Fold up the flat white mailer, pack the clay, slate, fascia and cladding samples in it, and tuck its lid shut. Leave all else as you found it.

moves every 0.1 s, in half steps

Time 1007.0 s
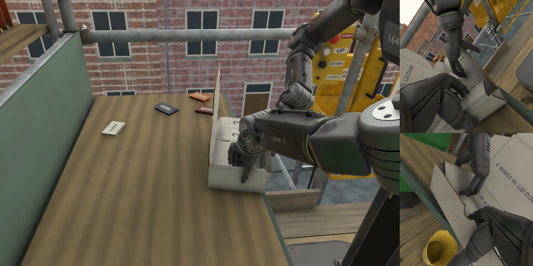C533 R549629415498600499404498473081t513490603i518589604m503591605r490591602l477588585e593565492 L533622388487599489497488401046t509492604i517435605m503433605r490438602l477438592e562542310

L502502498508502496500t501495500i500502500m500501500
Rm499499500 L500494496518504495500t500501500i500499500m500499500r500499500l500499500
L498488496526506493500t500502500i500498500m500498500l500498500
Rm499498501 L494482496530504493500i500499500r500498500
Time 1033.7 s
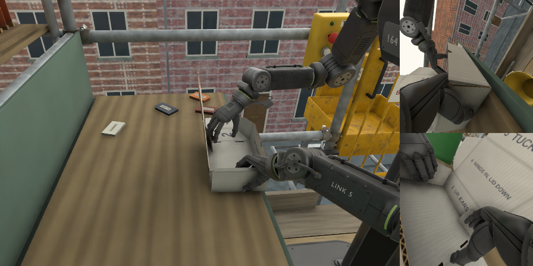C533 R524623431490599493416488447062t512502605i518577606m503577605r490577602l477579590e617582472 L535628384447585499513508401014t508477604i517451605m504450605r489449602l476452592e595571299

R524460503
R530432511
R527416517500504500500e519490521
R525426515494520498500e528500497
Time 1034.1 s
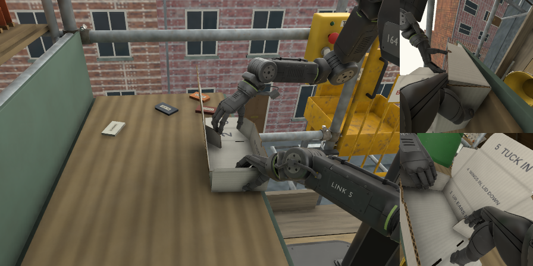C533 R528614433489599493416488448063t512502605i518577606m503577605r490578602l477579590e620581475 L535628384447585499513508401014t508477604i517451605m504450605r489449602l476452592e595571299

R526448509486538493500
R526474503480552491500
R526492501478558491500
R524502499480558491500
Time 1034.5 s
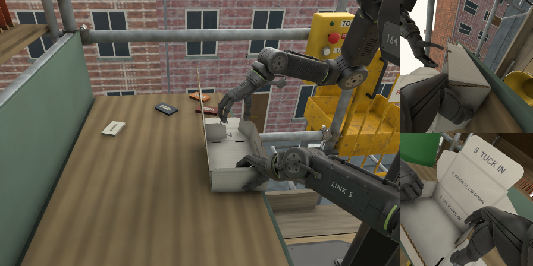C533 R532608434491599486405487471063t512502605i518577606m503577605r490578602l477579590e627583468 L535628384447585499513508401014t508477604i517451605m504450605r489449602l476452592e595571299

R522506497482552491500e543514430
R514504497488536496500e528508455
R508502498494520498500e515502481
hold
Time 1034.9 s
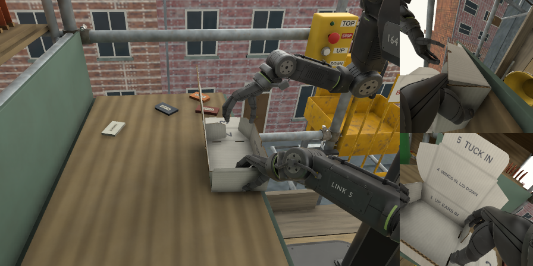C533 R535608433491598481401489494063t512502605i518577606m503577605r490578602l477579590e633585460 L535628384447585499513508401014t508477604i517451605m504450605r489449602l476452592e594571299

hold
hold
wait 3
R498500498
hold
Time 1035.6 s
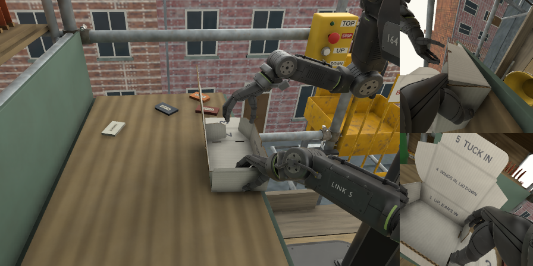C533 R535608433490598481401489496063t512502605i518577606m503577605r490578602l477579590e633585460 L535628384447585499513508401014t508477604i517451605m504450605r489449602l476452592e595571299

hold
hold
Ri500501499
Rt500496499i500506498m500502499
Rt500485497i500517494m500511497r500506499l500502499
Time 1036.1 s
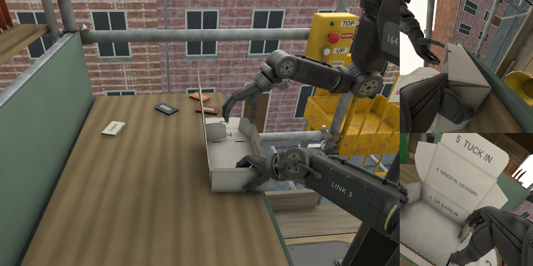C533 R534608433490598481401489496067t512500604i518580605m503579605r490578602l477579590e633585459 L535628384447585499513508401014t508477604i517451605m504450605r489449602l476452592e595571299

Rt500475492i500526489m500520494r500515496l499509496
Rt500473487i500525487m500527489r500526490l498520487
Rt500481487i500517489r500526487l498522484
Rt500490492m500512492l498518484
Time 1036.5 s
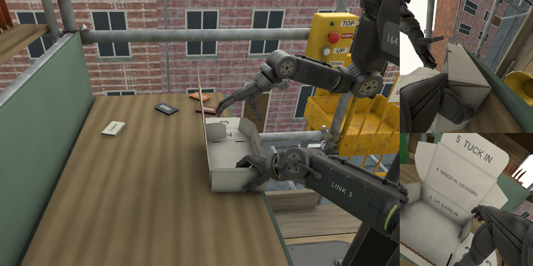C533 R534608433490598481401489496081t512472593i518608591m503606594r490606591l475599577e633585459 L535628384447585499513508401014t508477604i517451605m504450605r489449602l476452592e595571299

Rm500506495r500508494
Rt500498497
R500502498t500499498l500502498
R496518500494498502500
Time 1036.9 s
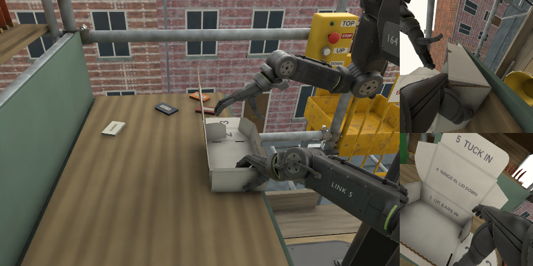C533 R534608433490598481401489496081t512469589i518610589m503610591r490611588l474605570e633585459 L535628384447585499513508401014t508477604i517451605m504450605r489449602l476452592e595571299

R492534500490496504500
R490542500488496506500
R492540500490498506500
R496534500
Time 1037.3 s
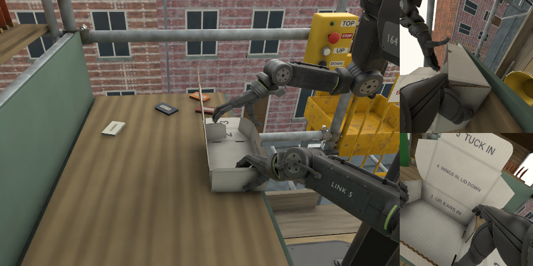C533 R533614433489596475401487495081t512468589i518610589m503610591r490611588l474605570e633585461 L535628384447585499513508401014t508477604i517451605m504450605r489449602l476452592e595571299

R498526500
hold
hold
hold
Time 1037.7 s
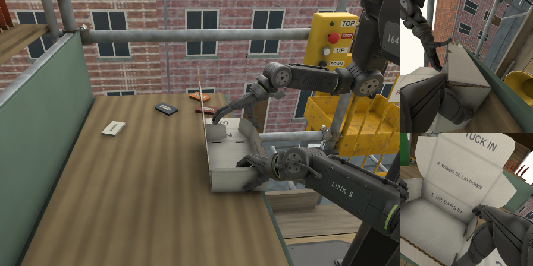C533 R533616433489596474401487495081t515468588i518610589m503610591r490611588l474605570e633585461 L535628384447585499514507401014t508477604i517451605m504450605r489449602l476452592e594571299

Rt497501500
R498510498t497501501
Rt496501501
R500508498500500502500
R502506498500500496500t495501501
R504504496500500492500
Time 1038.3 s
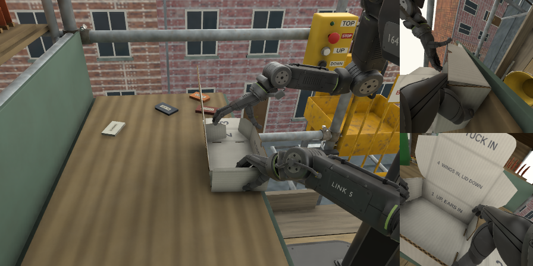C533 R533617433490596474401488495081t514468589i518610589m503610591r490611588l474605570e633585461 L535628384447585499514507401014t508477604i517451605m504450605r489449602l476452592e594571299

R506504496500500490500
R506502498500500492500t496501500
hold
hold
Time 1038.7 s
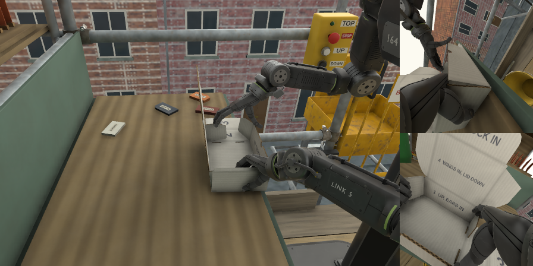C533 R534617433496596474400494495081t511469589i518610589m503611591r489611587l474605570e632585461 L535628384447585499514507401014t508477604i517451605m504450605r489449602l476452592e595571299

Rt499500500
Rt500500501
Rt501500500
hold
Rt501500499
R500500498500500500500
R500502498500500496500t501500500
R500504498500500492500
